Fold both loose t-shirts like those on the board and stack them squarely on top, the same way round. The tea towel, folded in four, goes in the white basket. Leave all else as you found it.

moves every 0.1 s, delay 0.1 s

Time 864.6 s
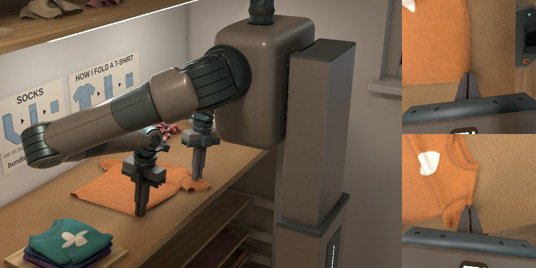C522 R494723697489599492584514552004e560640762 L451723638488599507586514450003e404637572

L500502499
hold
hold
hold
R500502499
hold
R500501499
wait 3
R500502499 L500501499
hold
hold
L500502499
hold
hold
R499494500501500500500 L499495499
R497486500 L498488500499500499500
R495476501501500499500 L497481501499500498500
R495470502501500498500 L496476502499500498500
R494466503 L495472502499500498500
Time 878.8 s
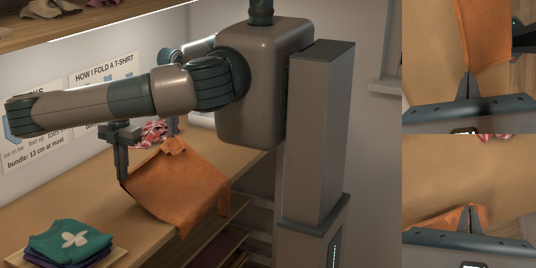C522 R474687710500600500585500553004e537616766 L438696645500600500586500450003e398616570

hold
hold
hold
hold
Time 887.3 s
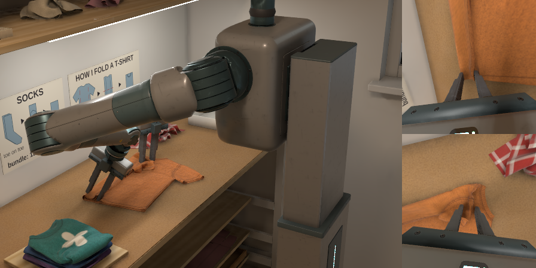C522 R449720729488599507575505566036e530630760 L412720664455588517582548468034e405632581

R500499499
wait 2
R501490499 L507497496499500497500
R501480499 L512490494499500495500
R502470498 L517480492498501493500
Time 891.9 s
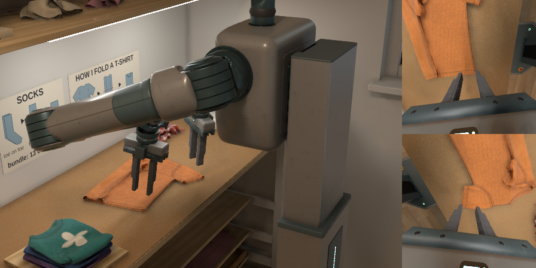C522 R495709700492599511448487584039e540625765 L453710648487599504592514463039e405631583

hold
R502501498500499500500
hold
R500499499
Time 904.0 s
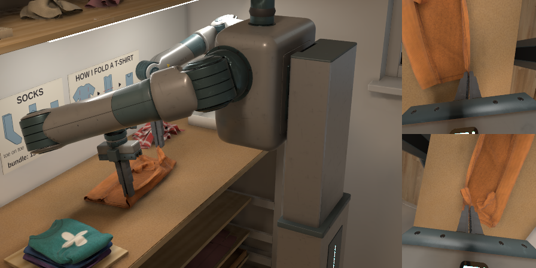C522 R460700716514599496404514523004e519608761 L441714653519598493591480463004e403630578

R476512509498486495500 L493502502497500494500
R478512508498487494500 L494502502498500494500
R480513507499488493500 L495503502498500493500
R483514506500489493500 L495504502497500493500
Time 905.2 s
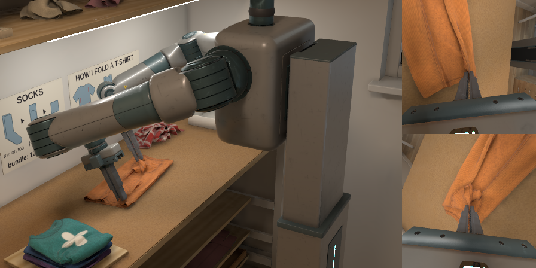C522 R442716723537593502408537488004e493619741 L436720655540590484584457466004e406635584

hold
L501499500500500500500
hold
hold
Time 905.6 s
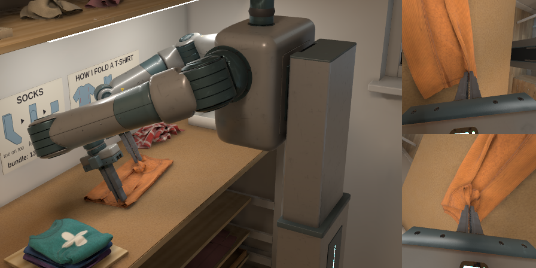C522 R442716723537593503408538487004e492619741 L436720655540590484583456466004e406635584

hold
hold
R501499500
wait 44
R501500500500500498500 L499500500499500498500
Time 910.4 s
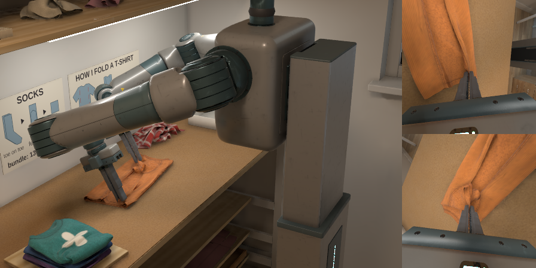C522 R442717723537593503408537487004e493619741 L436720655541590484583456466004e406635584

R501501500500500495500 L497500500498500496500
R501502500501500493500 L496500501498500495500
R500502499501499492500 L495501501498500494500
R500501499501499492500 L495501501498500494500
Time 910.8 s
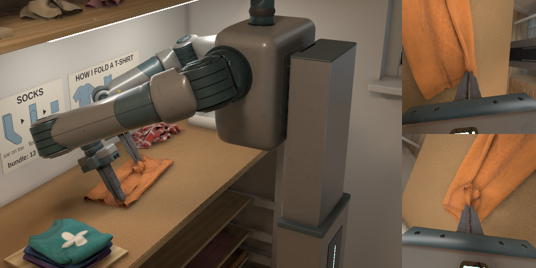C522 R442717724544590503411544487004e489621737 L434720655545587482581451467004e407636586

R500500499501499493500 L496500501498500495500
R501500499501500495500 L498499501498500497500
R501499499 L500499500
hold
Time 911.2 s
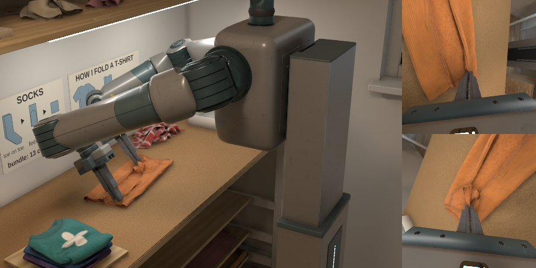C522 R442718723550587504414550487004e485623732 L433720656549585480578447468004e408637589

hold
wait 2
R501499499500500500506 L501499499500500500506
hold
hold
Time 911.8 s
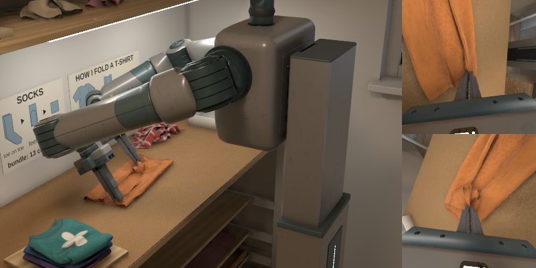C522 R442718723550587504414550487009e485623732 L433720656549585480578447468006e408637589

L501499500500500500497
hold
L501500500500500500505
R501499500
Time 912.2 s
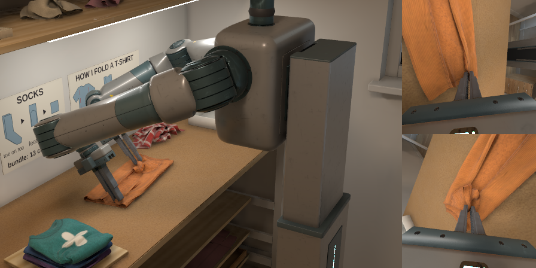C522 R442718723550587504414550487009e485623732 L433720656549584480578447468005e409637589

hold
L500499499
hold
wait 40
R501499499500500500509 L501499499500500500510
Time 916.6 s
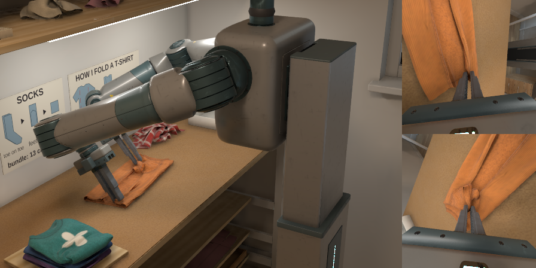C522 R442718723550587504414550487009e485623732 L433721656550584480578446468009e409637589

hold
R501499499500500500509 L500500499500500501511
hold
hold
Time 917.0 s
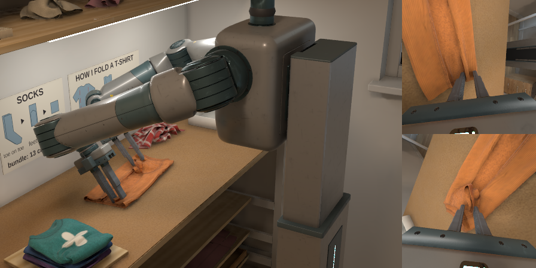C522 R442718723550587504414550487027e485623732 L433720656550584480578446468027e408637589

hold
L500502500501500500500
hold
hold
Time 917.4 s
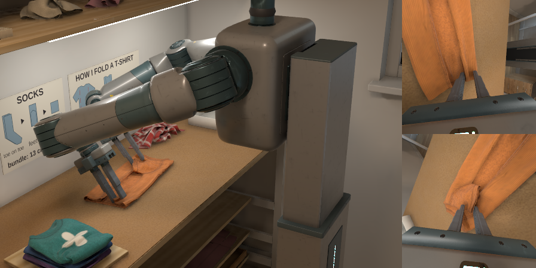C522 R442718723550587504414550487027e485623732 L433720656550584480578446468027e408637589

hold
hold
R493498499 L493502502500500501500
R484496498500500501500 L488500504
R479493497 L483497506501500503500
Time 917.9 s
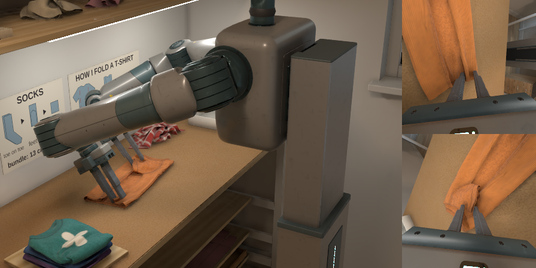C522 R441717723550587504414550487027e484623731 L433720656550584480578446468027e409637589

R479489497500501503500 L484493506502500504500
R483480496501502507500 L486484506503500507500
R487471495501503511500 L488473505504500510500
R491464496501504514500 L491465504505500513500
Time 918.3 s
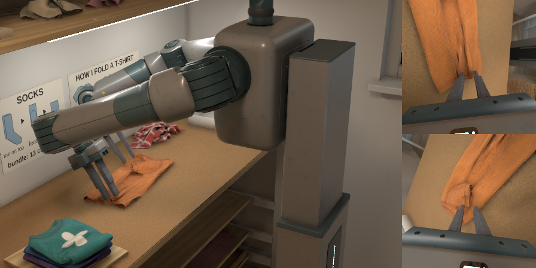C522 R433712722544590504411544489027e482619730 L426716659544588482581452467029e407632589

R494463497501506514505 L493462503506500514504
R497464497501511514500 L496463501506500514500e487470486
R499467497502516514504 L497465499506500514507e488470486
R503470496502519514500 L501468496505500513500
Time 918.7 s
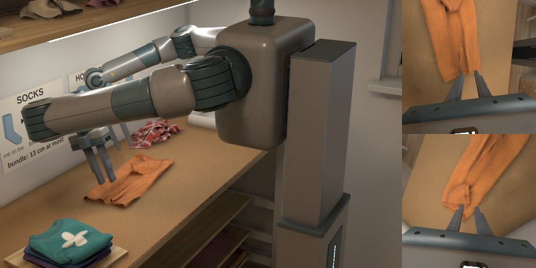C522 R431700721529596502404529500036e490610741 L424703659528595488588469464037e402622584

R506472495502520514504e527479527 L504470494505500513503
R510475494502519513500 L508472493505500513500
R513477494501519512503 L509474491505500512503
R514480494501517511500 L511477491505500511500
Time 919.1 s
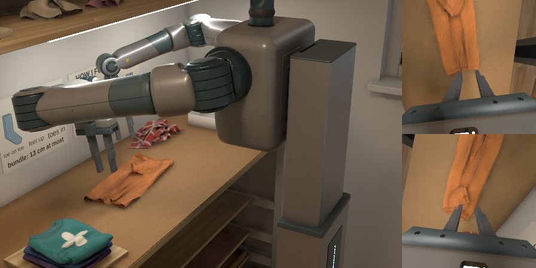C522 R433692720513599500403513523043e501603751 L426694657513599494592486463043e399614579

R515483495501516510500 L511481490504500510500
R515487496501514509500 L512484490504500509500
R514490496501512507500 L511487491503500508500
R510493497500508505500 L508491493502500505500
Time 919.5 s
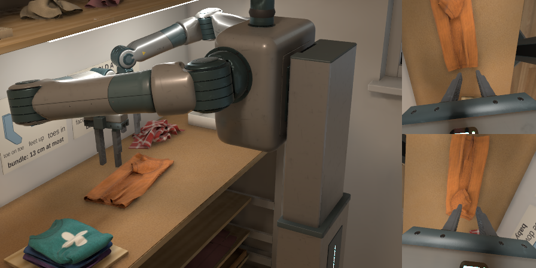C522 R438687718502600500408502540043e511600757 L430688654502600499593498462043e398610576

R505496498500504502503 L504495496501500502503
hold
L501500499500500500500
hold
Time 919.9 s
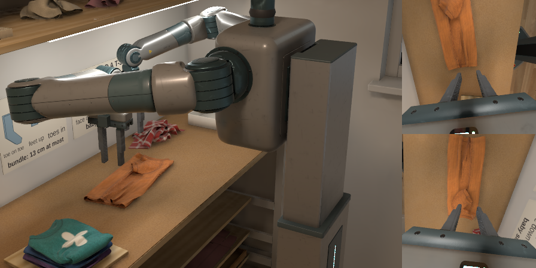C522 R439686718500600500410500543046e512599758 L430687654500600500593501462046e398609576

hold
L501499499
hold
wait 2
R500504499e498506499 L501504499e500504500
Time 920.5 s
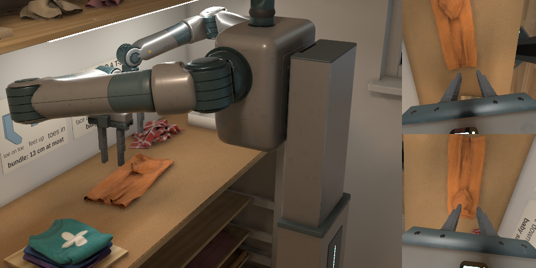C522 R439686718500600500410500543046e512599758 L430687654499600500593501462046e398609576

R501512499e498515499 L501513499e500513501
R501522499e498524499 L501522499e500523501
R501528499e499530499 L500528499e500529501
R500527499e499530499 L500527500e500529501
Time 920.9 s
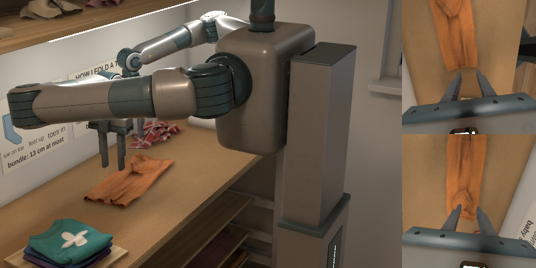C522 R439692718500600500410500543046e512606758 L431693653499600500593501462046e398615576

R500522499e499525499 L500522499e500524501
R501513499 L501513499e500515500
Le500506500
hold
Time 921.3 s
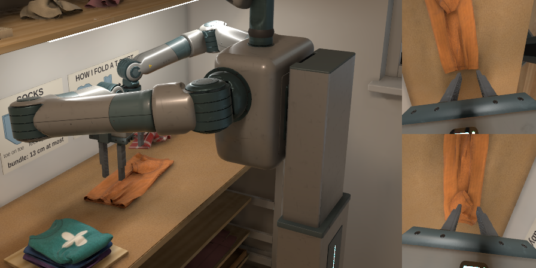C522 R439698718500600500410500543046e512612758 L430699654499600500593501462046e398621576

hold
hold
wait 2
R500499497 L500499498 B500499500
R500499496 L500499496 B500497500
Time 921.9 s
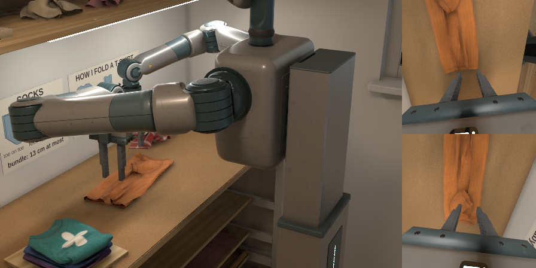C522 R439699718500600500410500543046e512612758 L430699654499600500593501462046e398621576

R499499494 L499499494 B500495500
R498499493 L498499492 B501493500
R497499491 L497499491 B502491500
R496499488 L497500489 B502490500
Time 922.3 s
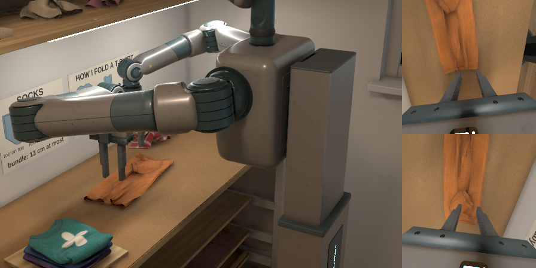C522 R440698718500600500410500543046e512612760 L431699653499600500593501462046e399621576

R496500487 L496500487 B502489500
R495499485 L496500485 B502487500
R495499483 L495499483 B502486500
R494499483 L495499483 B502485500
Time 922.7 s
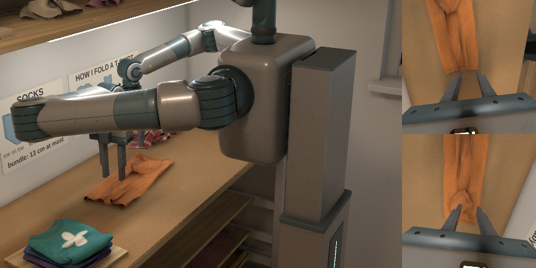C522 R439698718500600500410500543046e510612763 L431699654499600500593501462046e400621575

R494500482 L494499482 B502484500
R493499481 L493499481 B502483500
R494499481 L493499481 B502483500
R494499480 L493499481 B503483500
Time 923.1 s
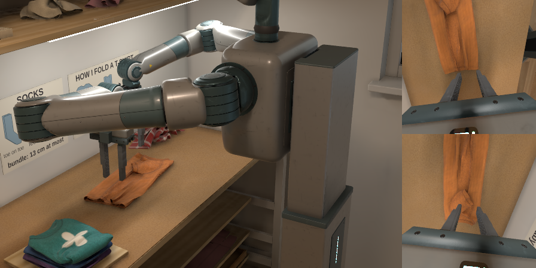C522 R439699719500600500410500543046e509613765 L431699654499600500593501462046e402621575

R494499480 L493499480 B503483500
R493499480 L493500480 B503483500
R493499481 L493499480 B502484500
R494499481 L494499481 B502484500
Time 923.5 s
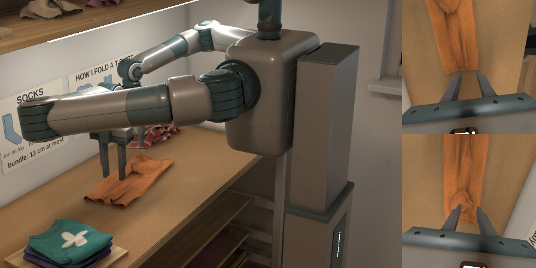C522 R439698719500600500410500543046e506613769 L431699654499600500593501462046e405620574

R494499481 L494499482 B502485500
R495499483 L495499483 B503485500
R495499484 L495499485 B502487500
R495499486 L495499486 B502488500
